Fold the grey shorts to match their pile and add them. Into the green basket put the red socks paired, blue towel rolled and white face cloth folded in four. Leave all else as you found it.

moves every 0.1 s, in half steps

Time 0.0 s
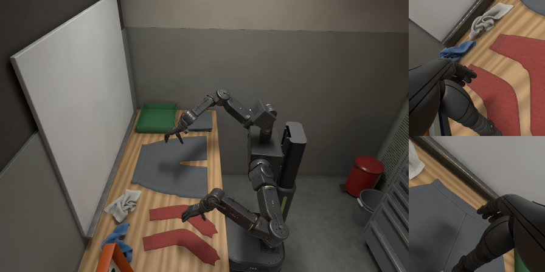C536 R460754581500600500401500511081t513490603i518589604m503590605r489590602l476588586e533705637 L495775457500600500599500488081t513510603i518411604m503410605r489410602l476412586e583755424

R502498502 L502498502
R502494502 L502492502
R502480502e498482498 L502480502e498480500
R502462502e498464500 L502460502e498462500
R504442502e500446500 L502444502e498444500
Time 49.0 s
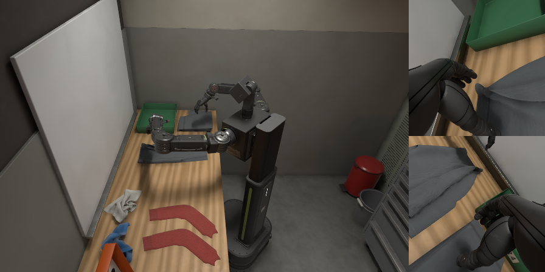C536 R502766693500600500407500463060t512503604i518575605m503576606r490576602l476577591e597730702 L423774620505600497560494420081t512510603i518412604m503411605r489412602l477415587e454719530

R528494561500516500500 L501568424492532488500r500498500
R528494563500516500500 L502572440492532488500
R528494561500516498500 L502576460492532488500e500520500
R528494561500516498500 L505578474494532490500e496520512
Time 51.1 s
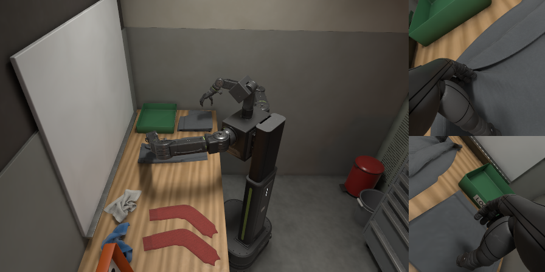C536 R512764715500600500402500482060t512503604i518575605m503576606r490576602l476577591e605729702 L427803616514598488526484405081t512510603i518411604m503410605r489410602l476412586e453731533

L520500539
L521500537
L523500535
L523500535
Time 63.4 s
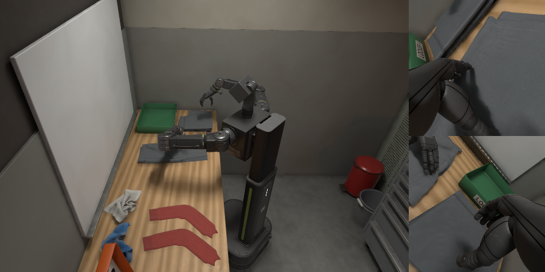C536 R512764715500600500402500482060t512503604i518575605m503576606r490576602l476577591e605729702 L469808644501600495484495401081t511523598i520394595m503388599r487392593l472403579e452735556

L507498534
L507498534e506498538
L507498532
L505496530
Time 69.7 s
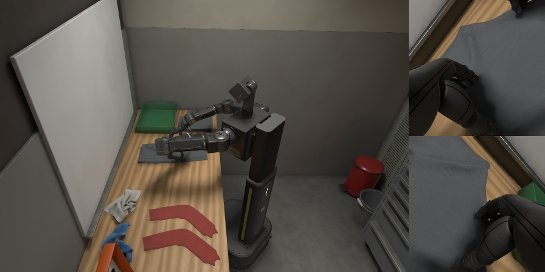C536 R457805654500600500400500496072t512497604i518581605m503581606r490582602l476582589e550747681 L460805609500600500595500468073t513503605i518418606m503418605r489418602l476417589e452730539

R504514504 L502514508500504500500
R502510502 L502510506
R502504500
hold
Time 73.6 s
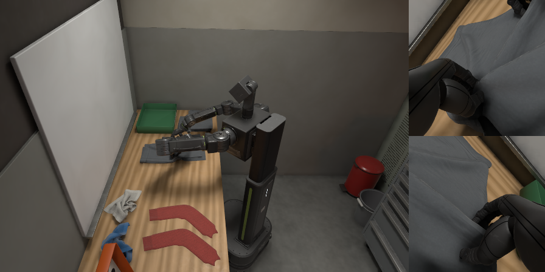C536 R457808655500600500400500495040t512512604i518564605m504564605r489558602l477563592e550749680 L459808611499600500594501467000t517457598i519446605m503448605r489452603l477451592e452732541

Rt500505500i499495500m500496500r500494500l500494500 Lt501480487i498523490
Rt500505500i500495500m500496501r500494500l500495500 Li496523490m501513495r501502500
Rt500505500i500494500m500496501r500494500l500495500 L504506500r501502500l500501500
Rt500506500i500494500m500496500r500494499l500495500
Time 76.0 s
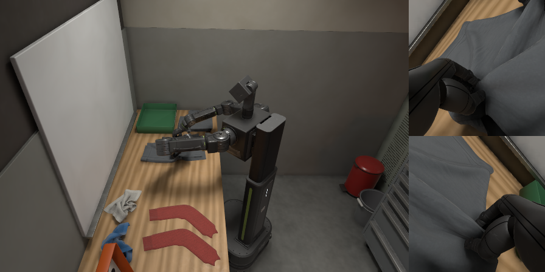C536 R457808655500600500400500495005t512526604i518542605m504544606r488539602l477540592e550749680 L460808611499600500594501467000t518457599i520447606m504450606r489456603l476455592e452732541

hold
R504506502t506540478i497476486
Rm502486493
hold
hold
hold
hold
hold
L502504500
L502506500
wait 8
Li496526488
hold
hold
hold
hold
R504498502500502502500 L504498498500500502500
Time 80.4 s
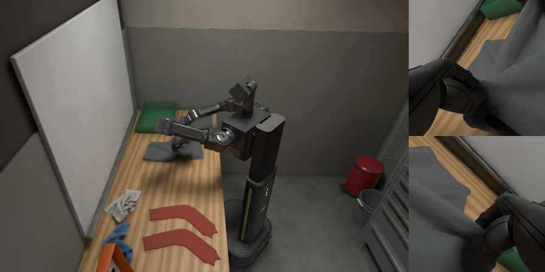C536 R458792655483599500401483503004t513526604i519543606m503543607r489538602l477540592e557746686 L460792611483599499592515463000t517457600i518446606m505451605r489457603l476455592e454707553

R504484500e500486500 L502484500e500486502
R502470500e500472500 L502470498e500472502
R502456500e500458498 L502458498e500458504
R502446498e500450498 L502448498e500450502
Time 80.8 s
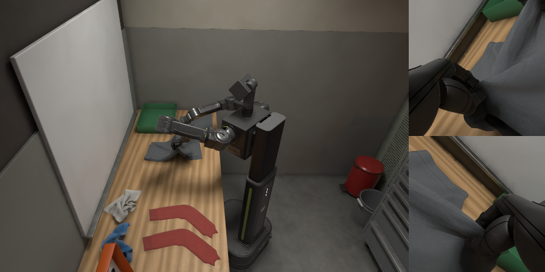C536 R458788655483599500401483503004t513526604i519543606m503543607r489538602l477540592e557743687 L460788610483599499592515463000t517457600i518446606m505451605r489457603l476455592e454703553

R502436500e500442500 L502436500e500442500
R502428500e500436502 L502426500e502436496
R502430500e500438502 L504430500e502438498
R504436498e500442502 L504438500e500442500
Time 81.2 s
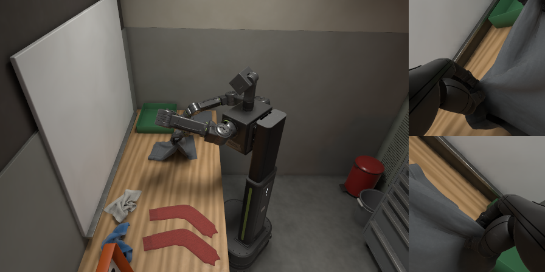C536 R458777655483599500401483503004t513526604i519543606m503543607r489538602l477540592e557732687 L460777610483599499592515463000t517457600i518446606m505451605r489457603l476455592e454693552

R504442498e500444500 L504444500e500446502
R502442500e500444500 L502444500e500446502
R502446500e500446500 L502446498e500448502
R502444500e500446500 L502444498e500448502
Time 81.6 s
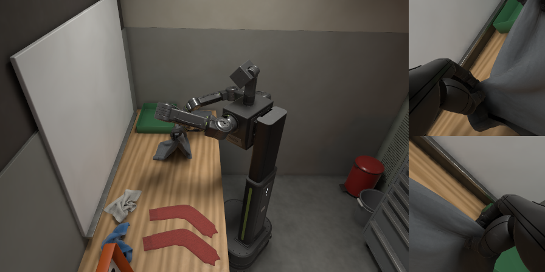C536 R458768655483599500401483503004t513526604i519543606m503543607r489538602l477540592e557723687 L460768611483599499592515463000t517457600i518446606m505451605r489457603l476455592e454683552

R504444500e500446500 L502444498e500446502
R504442500e500444500 L502442500e500444502
R504442500e500444500 L502442500e500446502
R502444498e498444500 L504444500e500446502
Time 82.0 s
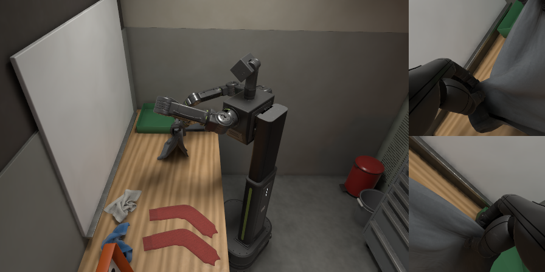C536 R458759655483599500401483503004t513526604i519543606m503543607r489538602l477540592e557714687 L460759611483599499592515463000t517457600i518446606m505451605r489457603l476455592e454674552

R502448498e498450498 L504448498e500450502
R502446498e498450500 L504446498e500450502
R504448500e500450500 L502448500e500450502
R504446500e500450500 L502448500e500450502
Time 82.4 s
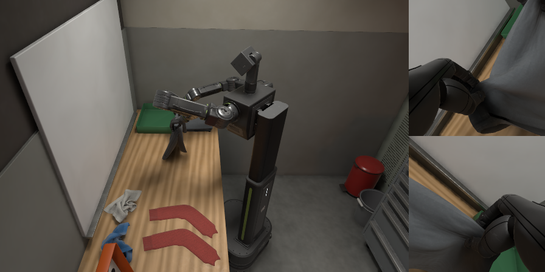C536 R458750655483599500401483503004t513526604i519543606m503543607r489538602l477540592e557705687 L460750610483599499592515463000t517457600i518446606m505451605r489457603l476455592e454665552

R504448500e500450500 L502448500e500450504
R502446500e498448498 L504446498e500448502
R502448500e498448498 L504448498m499512494e500450504
R502456498e498452498 L504456498e498454508
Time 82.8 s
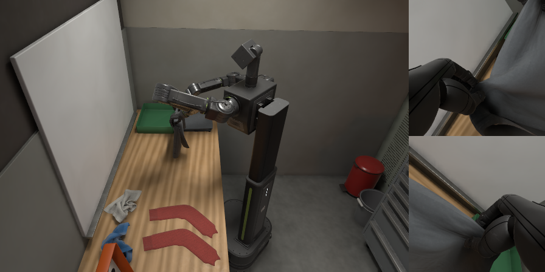C536 R458741655483599500401483503004t513526604i519543606m503543607r489538602l477540592e557696687 L460741610483599499592515463000t517457600i518446606m504452605r489457603l476455592e454656552

R504468498e500464498 L502470500r500501500l500501500e500466508
Re500480498 L502482500
Li498527488
Lm502510495
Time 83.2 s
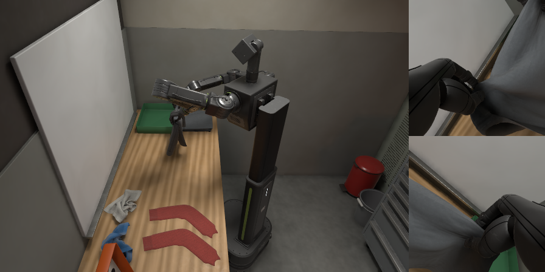C536 R458738655483599500401483503004t513526604i519543606m503543607r489538602l477540592e557692686 L460738611483599499592515463000t517457600i518446606m502454605r489458603l476456592e454652553

hold
Lt500476484i497527488
Lt500476484r500501500
Lm502508496l501501500
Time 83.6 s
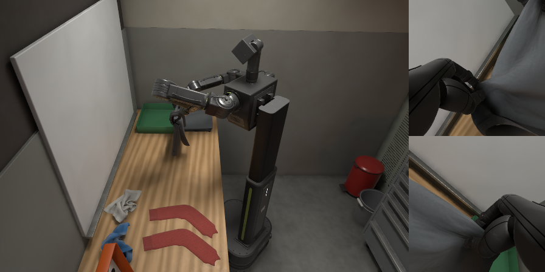C536 R458738655483599500401483503004t513526604i519543606m503543607r489538602l477540592e557692686 L460738611483599499592515463000t518456600i519446607m502456604r489458603l476456592e454652553

Lt501476483i497528487
Lm501509495
hold
hold
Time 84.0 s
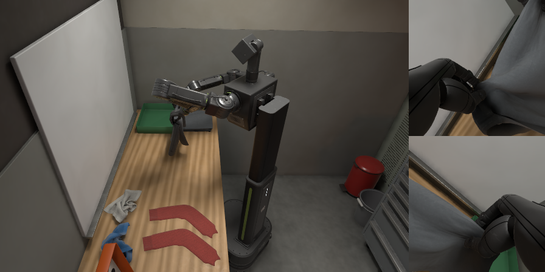C536 R458738655483599500401483503004t513526604i519543606m503543607r489538602l477540592e557692686 L460738611483599499592515463000t519456600i520446607m503457604r489459603l477457592e454652553

hold
Lr500501500
Lm501506497
hold
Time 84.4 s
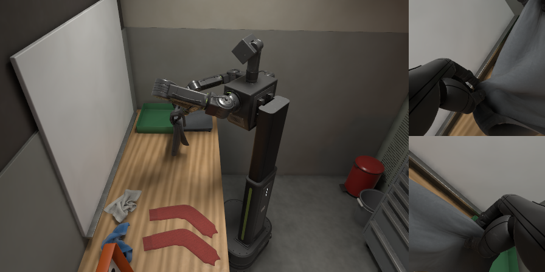C536 R458738655483599500401483503004t513526604i519543606m503543607r489538602l477540592e557692686 L460737611483599499592515463000t519456600i520446607m504459603r489459603l477457592e454652553

hold
hold
hold
hold
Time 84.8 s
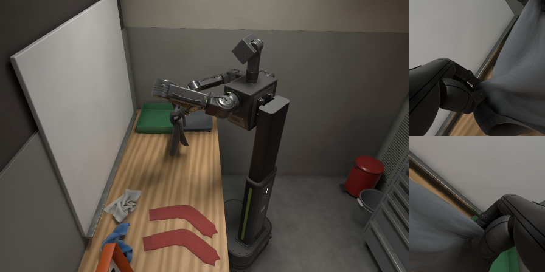C536 R458738655483599500401483503004t513526604i519543606m503543607r489538602l477540592e557692686 L460737611483599499592515463000t519456600i520446607m505458603r489460603l477457592e454652553

hold
hold
hold
hold
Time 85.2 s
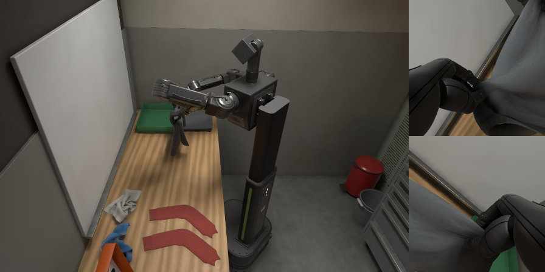C536 R458738655483599500401483503004t513526604i519543606m503543607r489538602l477540592e557692686 L460737611483599499592515463000t519456600i520446607m505458603r489460603l477457592e454652553

hold
hold
hold
hold
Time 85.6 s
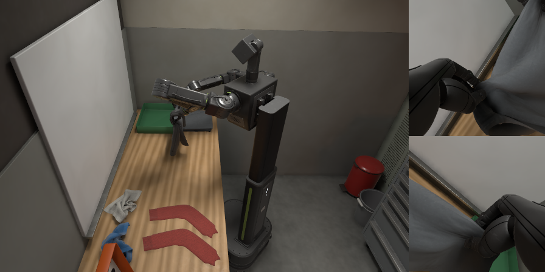C536 R458738655483599500401483503004t513526604i519543606m503543607r489538602l477540592e557692687 L460737611483599499592515463000t519456600i520446607m505458603r489460603l477457592e454652553

hold
hold
hold
hold
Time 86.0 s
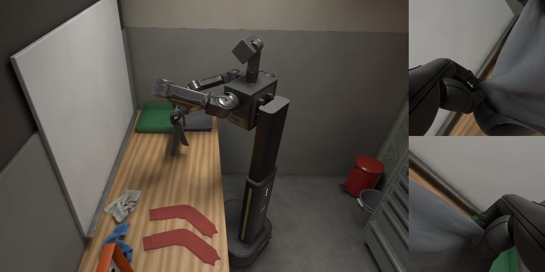C536 R458738655483599500401483503004t513526604i519543606m503543607r489538602l477540592e557692687 L460737611483599499592515463000t519456600i520446607m505458603r489460603l477457592e454652553

hold
hold
hold
hold
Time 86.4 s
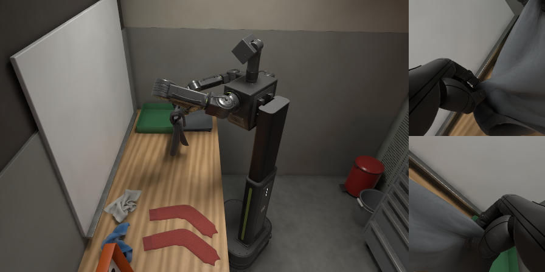C536 R458738655483599500401483503004t513526604i519543606m503543607r489538602l477540592e557692687 L460737611483599499592515463000t519456600i520446607m505458603r489460603l477457592e454652553

hold
hold
hold
hold
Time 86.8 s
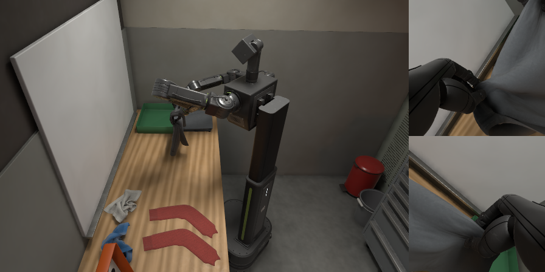C536 R458738655483599500401483503004t513526604i519543606m503543607r489538602l477540592e557692687 L460737611483599499592515463000t519456600i520446607m505458603r489460603l477457592e454652553

hold
hold
hold
B500498501
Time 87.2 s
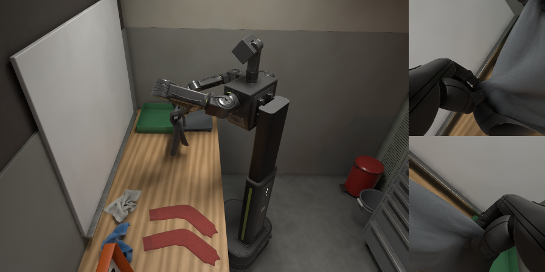C536 R458738655483599500401483503004t513526604i519543606m503543607r489538602l477540592e557692687 L460737611483599499592515463000t519456600i520446607m505458603r489460603l477457592e454652553

B501491504
B503481508
L508498504500500502500 B505469512
R508498508498500502500 B507459516
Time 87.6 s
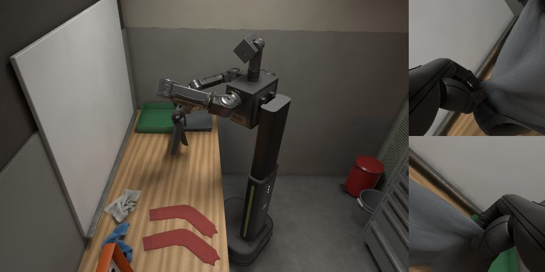C536 R461738659484599500401484500004t513526604i519543606m503543607r489538602l477540592e559692692 L463738614483599499593516466000t519456600i520446607m505458603r489460603l477457592e458652557

R508498508 B508450520
B509443523
L502498498 B510437525
B511434527
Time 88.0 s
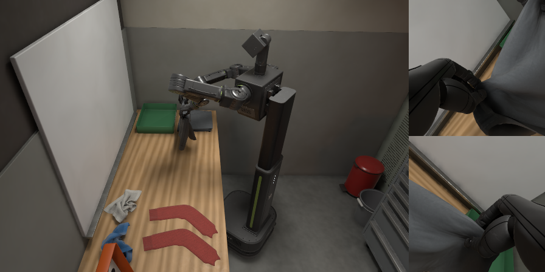C536 R469738672483599498402483494004t513526604i519543606m503543607r489538602l477540592e564692710 L475738628483598498595516472000t519456600i520446607m505458603r489460603l477457592e472652570

B512433527
B511433527
B511435526
B510440524
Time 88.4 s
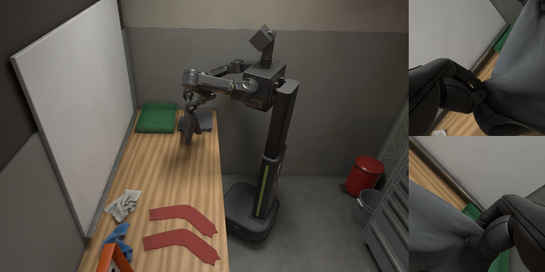C536 R476738688483599497402483486004t513526604i519543606m503543607r489537602l477540592e568692733 L485738644483598496597516479000t519456600i520446607m505458603r489460603l477457592e487652585

B509446522
B507454519
B506463515
B504474510
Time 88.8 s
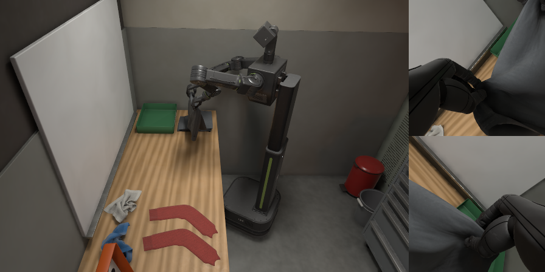C536 R480737699483599496403483481004t514526604i519543606m503543607r489537602l477540592e569692749 L492737656483598495597516484000t519456600i520446607m505458603r489460603l477457592e498652597

B502484506
hold
hold
Ri495474485
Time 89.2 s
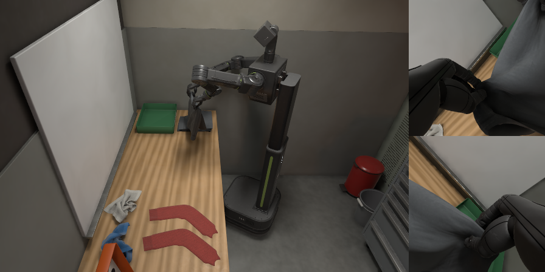C536 R481737699483599496403483481004t514527604i519543606m503543607r489537602l477540592e570692752 L492737656483598495598516485000t519456600i520446607m505458603r489460603l477457592e500652599

hold
hold
hold
hold
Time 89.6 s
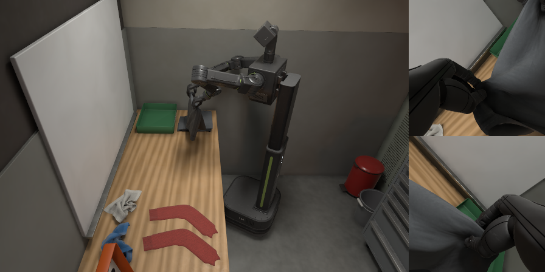C536 R481738699483599496403483481004t514526604i519543606m503543607r489537602l477540592e570692752 L492738656483598495598516485000t519456600i520446607m505458603r489460603l477457592e500652599

hold
hold
hold
hold
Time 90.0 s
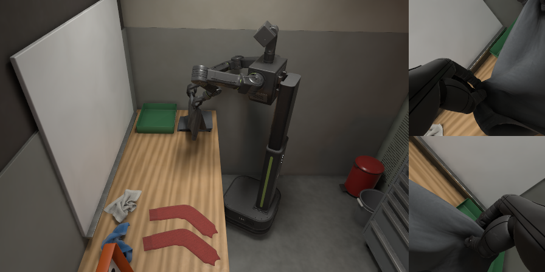C536 R481738699483599496403483481004t514526604i519543606m503543607r489537602l477540592e570692752 L492738656483598495598516485000t519456600i520446607m505458603r489460603l477457592e500652599

hold
hold
hold
hold
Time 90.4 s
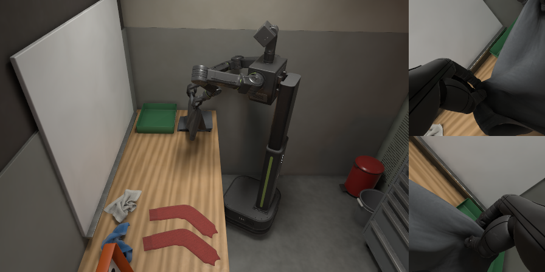C536 R481738699483599496403483481004t514526604i519543606m503543607r489537602l477540592e570692752 L492738656483598495598516485000t519456600i520446607m505458603r489460603l477457592e500652599

hold
hold
hold
hold
